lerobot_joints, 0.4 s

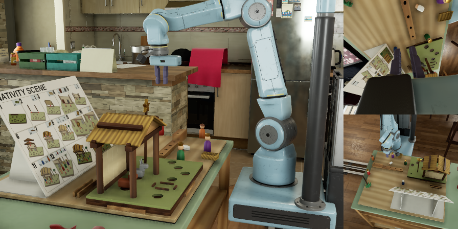R joints 22 8 37 96 -35 94 86, 463 63 262, -1 -4 -100, -99 14 1, 17. Torso joints 482. Base. Camera -1 1406 446, 29 -93 -21, -95 -30 0
{"j1.pos": 21.8, "j2.pos": 8.4, "j3.pos": 36.7, "j4.pos": 96.3, "j5.pos": -35.5, "j6.pos": 93.6, "j7.pos": 86.1, "grip.pos": 24, "t1.pos": 481.8, "forward.pos": 0.0, "left.pos": 0.0, "turn_left.pos": 0.0}

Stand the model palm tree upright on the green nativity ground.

{"j1.pos": 21.8, "j2.pos": 8.5, "j3.pos": 36.7, "j4.pos": 96.3, "j5.pos": -35.5, "j6.pos": 93.6, "j7.pos": 86.1, "grip.pos": 24, "t1.pos": 481.8, "forward.pos": 0.0, "left.pos": -103.7, "turn_left.pos": 0.0}
